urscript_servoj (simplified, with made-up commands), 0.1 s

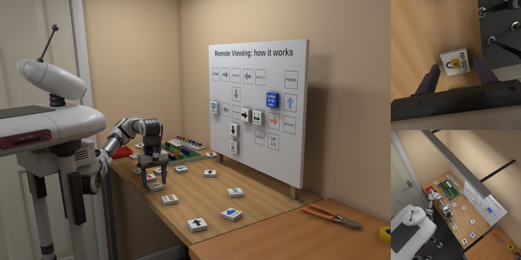R joints -33 106 56 138 54 99 -4, 436 -174 27, 1 0 -100, -95 31 -1, 68. Torso joints 434. Base. Camera -317 -1136 523, 70 68 -23, 69 -72 -3
servoj([-0.5837, 1.8520, 0.9802, 2.3999, 0.9460, 1.7294, -0.0678])
rq_move(98)
set_torso([0.434])
set_base([0.000, 0.000, 0.0000])

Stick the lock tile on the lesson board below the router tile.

servoj([-0.5844, 1.8391, 1.0024, 2.4189, 0.9698, 1.7166, -0.0637])
rq_move(160)
